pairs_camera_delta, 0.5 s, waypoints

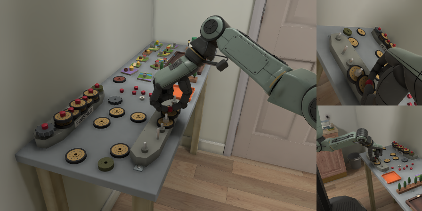R 33 16 782, -3 86 50, -99 5 -15, 3, tips 22 40 128, 25 70 130, 8 54 76, -14 51 67. Base. Camera 1198, 3 -86 -51

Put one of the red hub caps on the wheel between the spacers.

position x=+0 y=+2 z=+1 grip=-3 thumb thumb_x=+0 thumb_y=+3 thumb_z=-1 index index_x=+0 index_y=-3 index_z=-1 middle middle_x=+0 middle_y=-1 middle_z=+1 ring ring_x=+0 ring_y=-1 ring_z=+0
